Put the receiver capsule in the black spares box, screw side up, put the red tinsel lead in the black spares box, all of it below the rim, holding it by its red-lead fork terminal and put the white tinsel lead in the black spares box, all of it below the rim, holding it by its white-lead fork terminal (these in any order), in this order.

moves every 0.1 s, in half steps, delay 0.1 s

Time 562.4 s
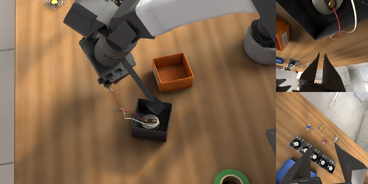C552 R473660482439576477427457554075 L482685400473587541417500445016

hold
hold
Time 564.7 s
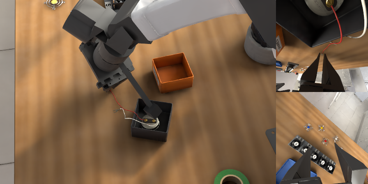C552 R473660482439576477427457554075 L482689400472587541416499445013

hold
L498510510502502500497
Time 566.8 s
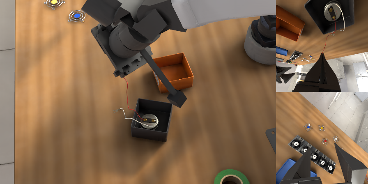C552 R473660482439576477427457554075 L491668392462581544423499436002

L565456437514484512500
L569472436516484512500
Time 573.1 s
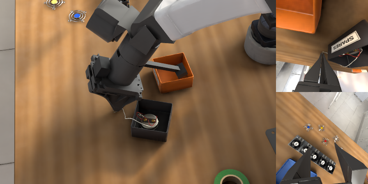C552 R473660482439576477427457554075 L486689385451586488520498402002

L501504502
hold
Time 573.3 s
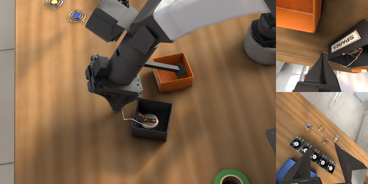C552 R473660482439576477427457554075 L486689385451587488520498402001

hold
L508488500502504500505
L515470499501506502500
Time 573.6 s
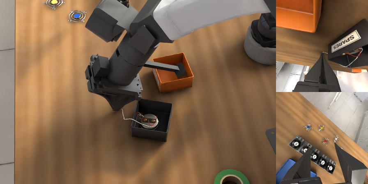C552 R473660482439576477427457554075 L486688385451587488520498402001

L521444497501510506500
L529428493500514510500
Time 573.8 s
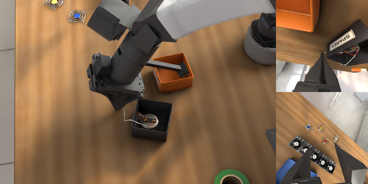C552 R473660482439576477427457554075 L487685385450586489518498402002

L539422491499518514500
L548428489498518518500
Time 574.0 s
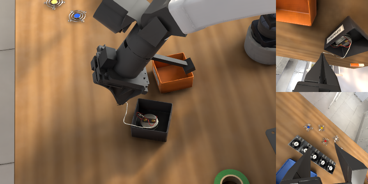C552 R473660482439576477427457554075 L490678385446584492513499401002

L557440487496520524500
L563454485498520526500
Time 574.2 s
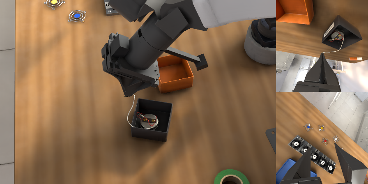C552 R473660482439576477427457554075 L495671384440580495507499400002

L559476486498520524500
L549496491499520520500
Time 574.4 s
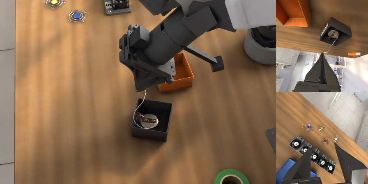C552 R473660482439576477427457554075 L501667382433574499501499400002

L533516498499518514500
L520526501499514506500
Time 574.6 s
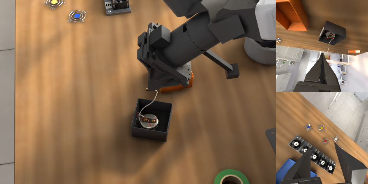C552 R473660482439576477427457554075 L505667382429570504494499400002

L510520500500508502500
L504510501500504500500
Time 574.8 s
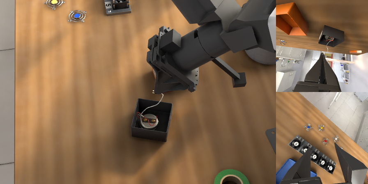C552 R473660482439576477427457554075 L506670382428569506490498400002

hold
hold
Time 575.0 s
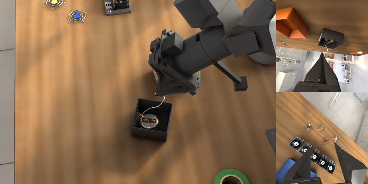C552 R473660482439576477427457554075 L507670382428569507489499401002

L490508500
L478518499
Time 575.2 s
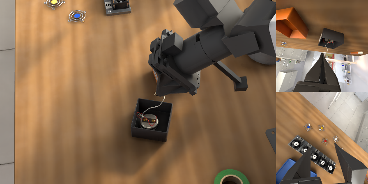C552 R473660482439576477427457554075 L506671381428569507489499401002

L471530499500500498500
L471538499499500496500
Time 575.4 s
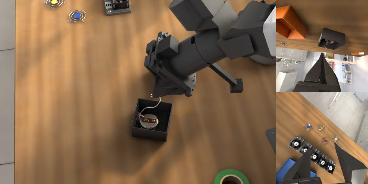C552 R473660482439576477427457554075 L503673381429570507489499401002

L482542498
L492542498
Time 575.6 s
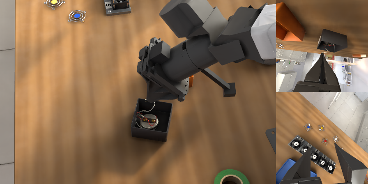C552 R473660482439576477427457554075 L501677381430571506490498401002

L499538498
L500532500
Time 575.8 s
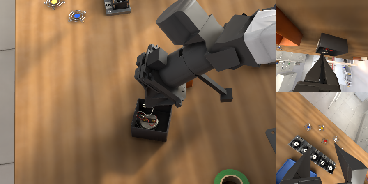C552 R473660482439576477427457554075 L501681381430571506490498401002

L502520500
hold
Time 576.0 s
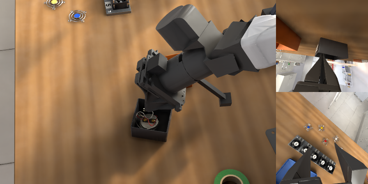C552 R473660482439576477427457554075 L501683381430571506490498401002

L500502500
hold
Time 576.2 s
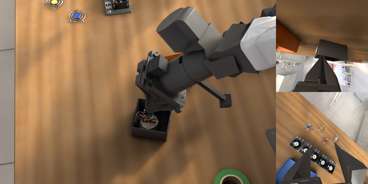C552 R473660482439576477427457554075 L501684381430571506490498401002

hold
hold
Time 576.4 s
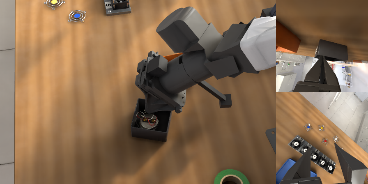C552 R473660482439576477427457554075 L501684381430571506490498401002

L500500500500500498510
hold
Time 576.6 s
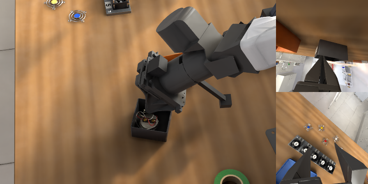C552 R473660482439576477427457554075 L501684381430571506490498401010

hold
hold
